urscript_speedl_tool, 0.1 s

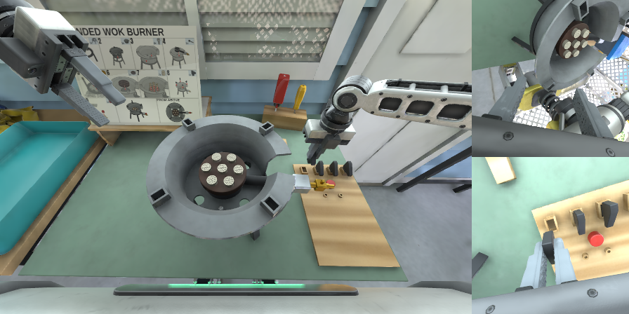R 249 392 316, 0 100 0, 100 0 -8, 11. L -225 164 234, 59 73 -33, 78 -63 0, 62. Base. Head 0 52. Camera 497, 0 79 62, 100 0 0

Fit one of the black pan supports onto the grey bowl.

speedl(in_tool([-0.020, -0.046, -0.261, 0.00, 0.02, 0.82]), a=5) # right
rq_move(254) # right
speedl(in_tool([0.000, 0.000, 0.000, 0.00, 0.00, 0.00]), a=5) # left
rq_move(111) # left
set_base([0.000, 0.000, 0.00])
set_head([0.00, 0.00])
